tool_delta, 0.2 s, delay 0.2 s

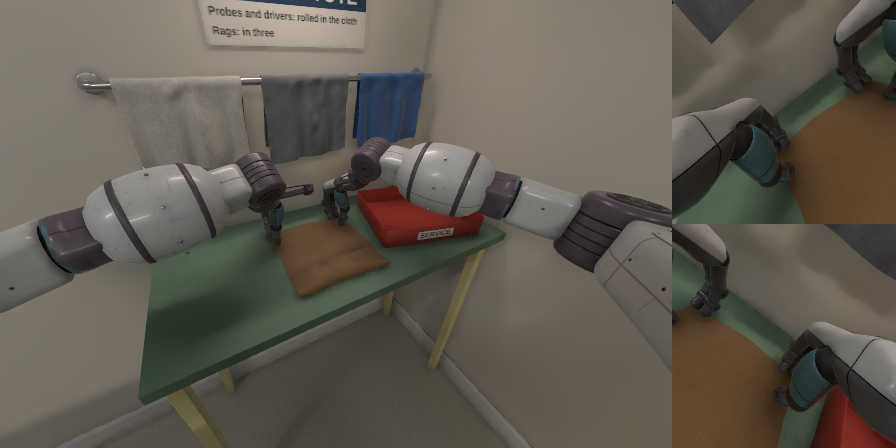R 2 415 681, -2 100 2, -56 -3 83, 28, tips 21 34 153, 30 82 155, 6 82 154. L -174 413 584, -1 100 4, 35 4 -94, 28, tips 21 -34 153, 30 -82 155, 6 -82 155. Base. Head -17 33. Camera 437, 0 54 84, 100 0 0

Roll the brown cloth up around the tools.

R500500504500500500501t501499501i500500500 L500500504500500500499t500500500 B500500500
